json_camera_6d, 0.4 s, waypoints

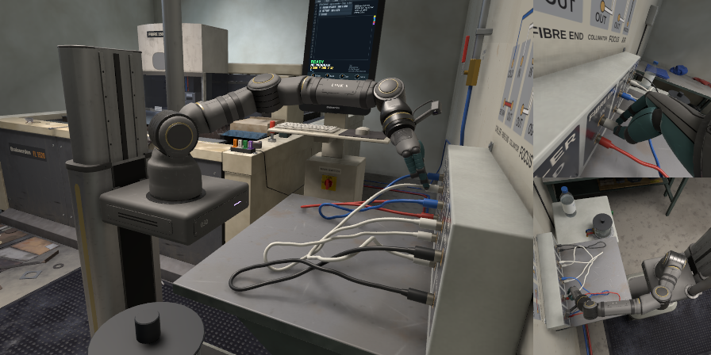R 309 8 680, 39 92 0, -47 20 -86, 0, tips 10 36 103, 13 53 107, 6 37 55. Base. Camera 318, 3 -96 -28
{"arm": {"position": [0.309, 0.008, 0.680], "rotation": [0.793, -0.340, -0.505, -0.465, 0.196, -0.863], "gripper": 0.000, "thumb": [0.010, 0.036, 0.103], "index": [0.013, 0.053, 0.107], "middle": [0.006, 0.037, 0.055]}, "base": [0.000, 0.000, 0.000]}

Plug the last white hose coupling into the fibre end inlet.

{"arm": {"position": [0.303, 0.011, 0.684], "rotation": [0.803, -0.347, -0.485, -0.445, 0.194, -0.874], "gripper": 0.000, "thumb": [0.013, 0.039, 0.102], "index": [0.015, 0.039, 0.103], "middle": [0.006, 0.036, 0.057]}, "base": [0.000, 0.000, 0.000]}
